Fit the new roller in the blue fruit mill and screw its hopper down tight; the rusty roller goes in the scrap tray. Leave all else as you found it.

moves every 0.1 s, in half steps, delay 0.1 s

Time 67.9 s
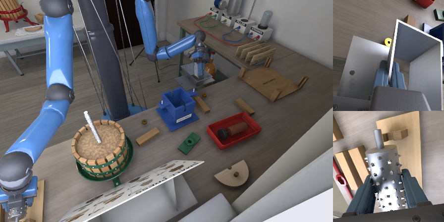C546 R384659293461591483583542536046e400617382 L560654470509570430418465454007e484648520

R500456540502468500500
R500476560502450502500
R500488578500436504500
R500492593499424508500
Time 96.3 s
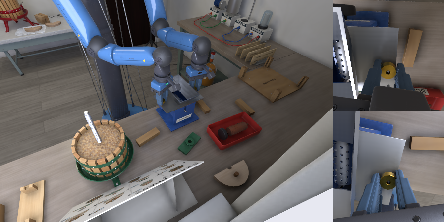C546 R501641399500600500437500422027e430592433 L541641422500600500594500534026e497592488

R500500500500606500500 L500500500500606500500
R500500500500608500500 L500500500500610500500
R500500500500608500500 L498500500500610500500
R500500500500610500500 L498500500500608500500
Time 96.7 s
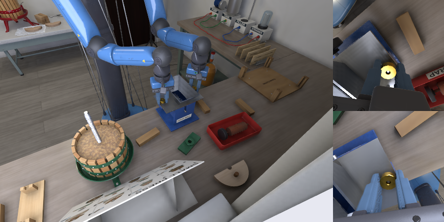C546 R501641399500600500401500485027e430592433 L542641422500600500593500462026e497592488

R500500500500610500500 L498500500500608500500
R500500500500610500500 L498500500500610500500
R500500500500610500500 L498500500500610500500
R500500500500610500500 L498500500500610500500
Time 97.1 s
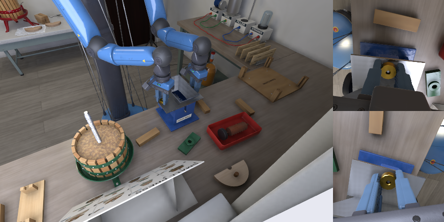C546 R501641399500600500422500563027e430592433 L542641422500600500535500406026e497592488

R500500500500610500500 L498500500500610500500
R498500500500610500500 L498500502500610500500
R498500500500608500500 L498500502500610500500
R498500500500608500500 L498500502500610500500
